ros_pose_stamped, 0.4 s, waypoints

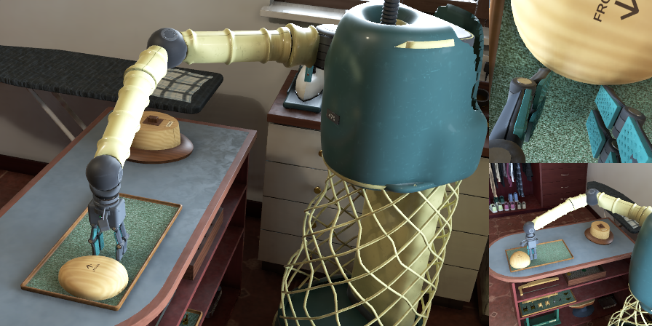R 884 16 839, -1 0 -100, 76 -65 0, 50. Base. Camera 1284 1393 1917, -43 -75 -50, -88 47 5
pose: {position: {x: 0.8838, y: 0.0164, z: 0.8391}, orientation: {x: 0.910, y: 0.416, z: -0.004, w: 0.000}}
gripper: {position: 0.0505}
base: {forward: 0.0000, left: 0.0000, turn_left: 0.000}

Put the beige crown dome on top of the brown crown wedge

pose: {position: {x: 0.8807, y: 0.0136, z: 0.8440}, orientation: {x: 0.918, y: 0.398, z: -0.003, w: 0.000}}
gripper: {position: 0.0455}
